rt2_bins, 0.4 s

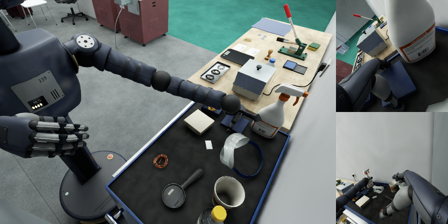R 417 -28 1301, 15 81 -56, 94 6 34, 96, tips 15 -12 123, 21 106 124, 4 106 125, -13 107 122, -28 104 102. L 660 548 971, 5 4 -100, -1 -100 -4, 96, tips 15 17 121, 21 -111 121, 4 -111 123, -12 -112 119, -28 -109 99. Camera 752 -87 1630, -42 53 -73, 77 64 2

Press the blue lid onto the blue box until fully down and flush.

0 128 128 128 128 128 128 0 128 128 128 128 128 128 128 128 128 128 128 128 128 128 128 127 128 125 128 128 128 0 128 127 129 128 129 129 128 130 129 128 129 129 128 131 130
